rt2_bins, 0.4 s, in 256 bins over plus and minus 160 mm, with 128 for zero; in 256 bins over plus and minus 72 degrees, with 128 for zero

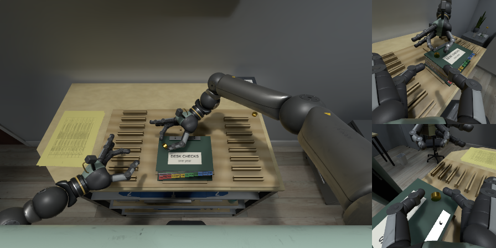R 459 77 123, -55 72 -42, 79 61 1, 37, tips 0 -28 145, 23 100 132, 0 26 146, -23 103 129. L 374 193 162, 66 -69 -30, -72 -69 0, 38, tips 0 29 144, 23 -101 130, 0 -27 147, -23 -102 129. Base. Head 0 55. Camera 126 2 722, 57 0 -82, 0 -100 0

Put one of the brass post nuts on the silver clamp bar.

0 129 130 120 128 128 135 180 128 128 128 128 128 128 128 128 128 128 128 128 128 128 128 128 128 128 179 128 128 128 128 128 128 128 128 128 128 128 128 128 128 128 128 128
